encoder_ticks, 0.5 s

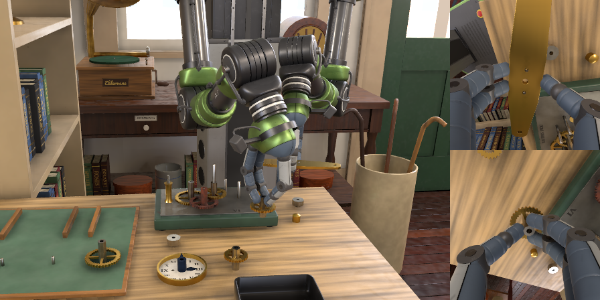R joints 2 13 109 14 -89 160, 563 -218 94, -8 -2 -100, -93 -36 8, 1, tips 0 -9 146, 12 10 147, -12 9 147. L joints -46 5 119 -12 -87 -165, 399 -79 88, -2 2 -100, 88 -47 -3, 32, tips 0 25 146, 12 -24 146, -12 -24 146. Torso joints 642. Base. Camera 1266 -558 441, -89 33 -32, 34 94 2
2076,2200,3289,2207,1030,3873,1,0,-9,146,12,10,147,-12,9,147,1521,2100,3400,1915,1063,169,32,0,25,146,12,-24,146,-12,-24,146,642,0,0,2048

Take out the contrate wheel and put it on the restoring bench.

2076,2169,3225,2213,1127,3845,0,0,-3,143,12,6,146,-12,4,145,1521,2101,3401,1916,1061,169,17,0,6,140,12,-9,141,-12,-9,142,642,0,0,2048
